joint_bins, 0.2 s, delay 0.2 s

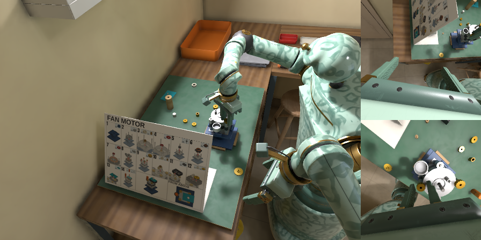R joints 123 16 -89 97 -110 114 7, 471 -17 993, 0 0 -100, 61 -80 0, 30. L joints 141 83 -75 121 -108 124 -26, 401 340 1135, 43 -26 -86, -50 -87 1, 110. Torso joints 201. Base. Camera 506 686 1728, 15 -68 -72, -99 -10 -11

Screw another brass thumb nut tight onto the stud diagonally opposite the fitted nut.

133 128 122 128 136 121 40 69 128 128 128 128 128 128 128 255 128 128 128 128
